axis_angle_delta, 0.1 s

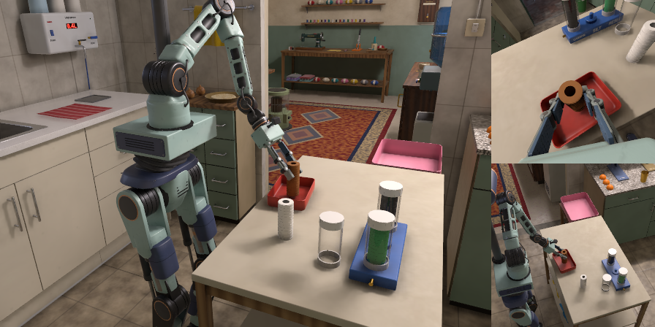R 371 207 99, 66 -11 -74, -17 -99 0, 42. Base. Camera 829 -948 627, -45 81 -37, 88 48 -2

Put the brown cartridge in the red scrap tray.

position: 0.0 0.0 -1.0; rotation: 0.24 0.97 0.00 0.5; gripper: 6.6
base: 0.0 0.0 0.0
